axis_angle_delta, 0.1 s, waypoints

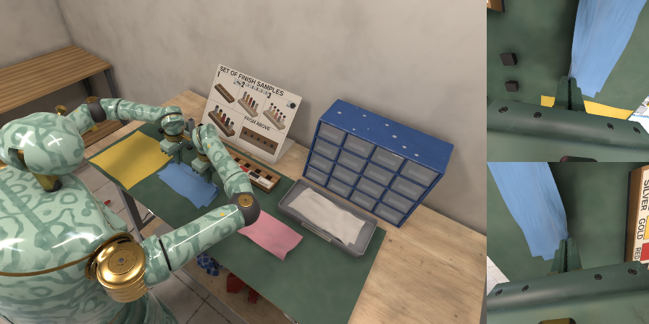R 514 -83 60, -1 0 -100, 100 -1 -1, 2. L 511 73 60, 0 0 -100, -100 1 0, 3. Base. Camera 14 -582 884, 57 39 -72, 61 -79 5

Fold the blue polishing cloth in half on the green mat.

right position: 1.8 0.0 -1.6; rotation: -0.16 -0.94 0.31 0.4; gripper: 0.4
left position: 1.9 0.0 -1.6; rotation: -0.18 -0.92 0.35 0.7; gripper: 0.5
base: 0.0 0.0 0.0
